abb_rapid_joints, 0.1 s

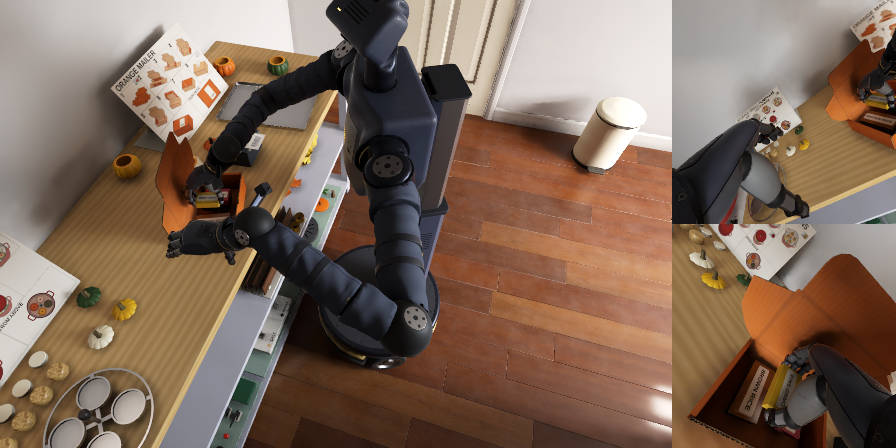R joints 57 20 -67 104 25 -98 72, 547 -37 974, -1 -1 -100, 99 -12 0, 64, tips 16 8 125, 21 87 125, 4 87 125, -13 87 121, -28 84 109. L joints 81 85 -61 126 83 -57 22, 482 290 1187, 24 -10 -97, -88 39 -26, 96, tips 15 12 123, 21 -106 124, 4 -107 125, -12 -107 122, -28 -104 102. Torso joints 757. Base. Camera 250 818 1951, -6 -59 -81, -99 14 -3
T_ROB_R: MoveAbsJ [57.0,20.2,-66.6,104.3,25.1,-97.6,72.3], vmax, fine, tool0;
T_ROB_R: g_MoveTo 64.0;
T_ROB_R: Set_thumb [15.9,8.2,124.9];
T_ROB_R: Set_index [21.0,86.9,125.3];
T_ROB_R: Set_middle [3.6,87.5,125.2];
T_ROB_R: Set_ring [-12.6,87.2,121.3];
T_ROB_R: Set_little [-27.7,84.2,109.3];
T_ROB_L: MoveAbsJ [80.9,84.8,-61.4,126.4,83.1,-57.0,22.2], vmax, fine, tool0;
T_ROB_L: g_MoveTo 96.0;
T_ROB_L: Set_thumb [15.4,11.8,122.7];
T_ROB_L: Set_index [20.7,-105.9,124.0];
T_ROB_L: Set_middle [4.0,-106.6,125.1];
T_ROB_L: Set_ring [-12.3,-106.9,121.8];
T_ROB_L: Set_little [-28.4,-104.2,102.3];
Set_torso [756.7];
Set_base [0.0,0.0,0.0];

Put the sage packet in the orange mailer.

T_ROB_R: MoveAbsJ [57.1,19.5,-66.7,103.7,24.8,-96.9,72.3], vmax, fine, tool0;
T_ROB_R: g_MoveTo 49.6;
T_ROB_R: Set_thumb [15.9,29.6,122.8];
T_ROB_R: Set_index [20.2,74.6,125.4];
T_ROB_R: Set_middle [3.7,82.2,124.6];
T_ROB_R: Set_ring [-12.9,84.2,121.2];
T_ROB_R: Set_little [-27.7,84.5,109.2];
T_ROB_L: MoveAbsJ [81.0,84.6,-61.3,126.6,82.9,-57.2,22.6], vmax, fine, tool0;
T_ROB_L: Set_thumb [15.4,11.9,122.7];
T_ROB_L: Set_index [20.8,-105.8,124.1];
T_ROB_L: Set_middle [4.3,-106.8,125.4];
T_ROB_L: Set_little [-28.3,-104.4,102.4];
